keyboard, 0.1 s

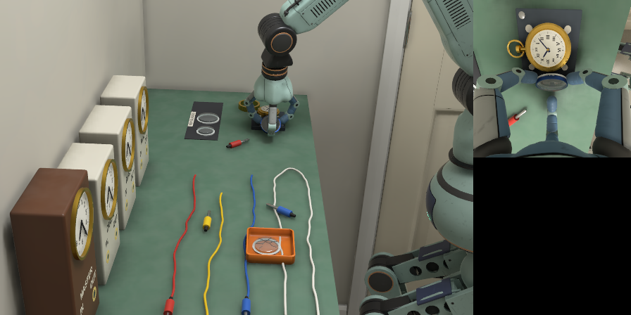R 101 661 1438, 0 98 21, 85 10 -51, 47, tips 0 -33 136, 27 17 135, -25 14 133. Base. Camera 678, 1 46 89, 100 -3 0

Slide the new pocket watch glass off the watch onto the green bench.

> r1 s2 k2 x5
